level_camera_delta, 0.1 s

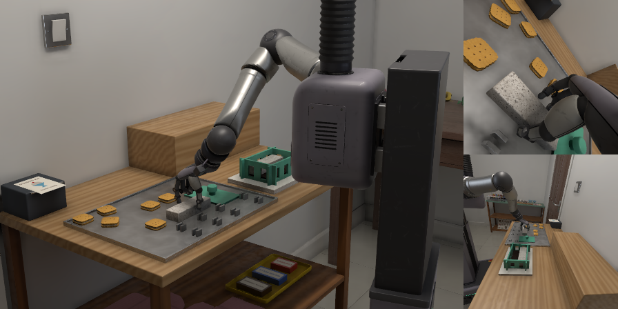R -115 587 1476, 0 100 0, -81 0 59, 34, tips 13 8 105, 13 71 105, 6 37 63, -8 34 55. Base. Camera 1421, 0 30 95, 100 1 0

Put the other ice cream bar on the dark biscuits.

R500500500500500500499t500501499i500498500m500500500r499500500
